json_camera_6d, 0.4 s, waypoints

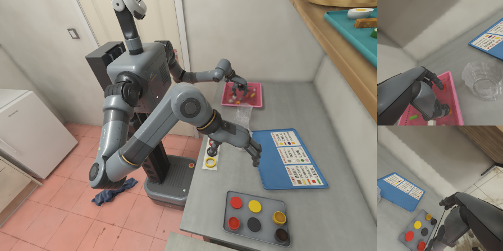R 129 78 499, 14 71 69, 98 2 -22, 96, tips 17 -13 122, 29 106 123, 6 107 125, -18 107 121. L 330 -206 1104, 13 72 69, -99 12 6, 22, tips 17 -20 123, 26 -73 125, 6 -44 75, -13 -40 66. Base. Camera 780, -13 -71 -69
{"right": {"position": [0.129, 0.078, 0.499], "rotation": [0.172, -0.703, 0.690, 0.976, 0.025, -0.218], "gripper": 0.096, "thumb": [0.017, -0.013, 0.122], "index": [0.029, 0.106, 0.123], "middle": [0.006, 0.107, 0.125], "ring": [-0.018, 0.107, 0.121]}, "left": {"position": [0.330, -0.206, 1.104], "rotation": [0.038, 0.687, -0.726, -0.990, 0.122, 0.064], "gripper": 0.022, "thumb": [0.017, -0.020, 0.123], "index": [0.026, -0.073, 0.125], "middle": [0.006, -0.044, 0.075], "ring": [-0.013, -0.040, 0.066]}, "base": [0.000, 0.000, 0.000]}

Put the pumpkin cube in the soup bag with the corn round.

{"right": {"position": [0.129, 0.078, 0.499], "rotation": [0.172, -0.702, 0.691, 0.976, 0.025, -0.218], "gripper": 0.096, "thumb": [0.017, -0.013, 0.122], "index": [0.029, 0.106, 0.124], "middle": [0.006, 0.107, 0.125], "ring": [-0.018, 0.107, 0.121]}, "left": {"position": [0.342, -0.217, 1.168], "rotation": [0.127, 0.675, -0.727, -0.983, 0.186, 0.001], "gripper": 0.022, "thumb": [0.017, -0.019, 0.123], "index": [0.026, -0.073, 0.125], "middle": [0.006, -0.044, 0.074], "ring": [-0.013, -0.040, 0.066]}, "base": [0.000, 0.000, 0.000]}
